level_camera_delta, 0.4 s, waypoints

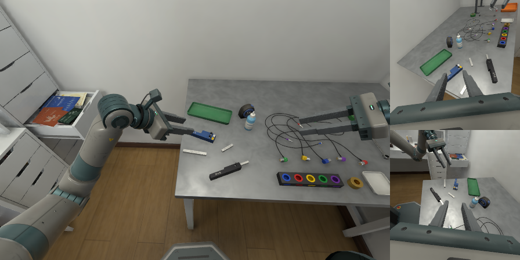R 343 392 357, -74 60 30, 36 -1 93, 41. L -34 454 413, 62 66 42, 52 6 -85, 48. Camera 606, 0 76 65, 100 0 0

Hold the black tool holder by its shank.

R462513495496487487500 L539522450491508510500
